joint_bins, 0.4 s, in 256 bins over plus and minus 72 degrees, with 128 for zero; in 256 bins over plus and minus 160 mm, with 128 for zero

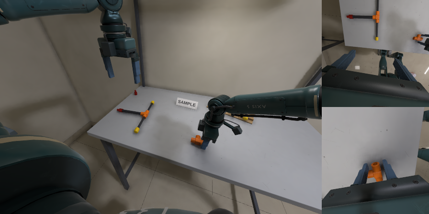R joints 110 2 -129 80 -58 57 -36, 482 7 18, -1 4 -100, -99 -12 0, 41. L joints -19 129 36 98 128 -95 28, 401 336 298, 0 0 -100, 0 -100 0, 110. Torso joints 353. Base. Camera 108 39 447, 73 36 -58, 44 -90 0

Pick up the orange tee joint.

127 128 128 128 128 128 128 0 128 128 128 128 128 128 128 255 128 128 128 128
